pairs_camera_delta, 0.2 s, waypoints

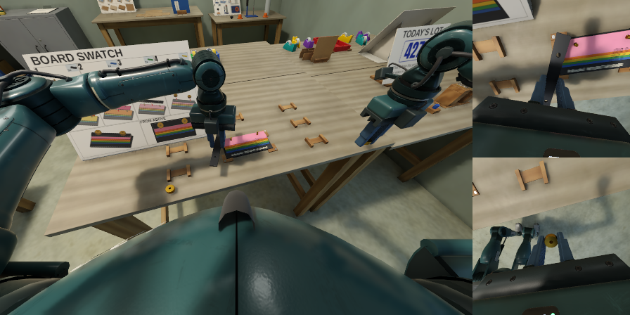R 343 -46 416, 0 63 78, 96 -20 17, 24. L -57 -43 481, 0 63 78, 100 6 -5, 21. Base. Head 0 52. Camera 418, 0 -62 -78

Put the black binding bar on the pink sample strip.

R: position x=+0 y=+0 z=+0 grip=-9 | L: position x=+21 y=-14 z=+5 rotation rx=+0.0 ry=+10.6 rz=+13.3 grip=-10 | base forward=+0 left=+0 turn_left=+0.0
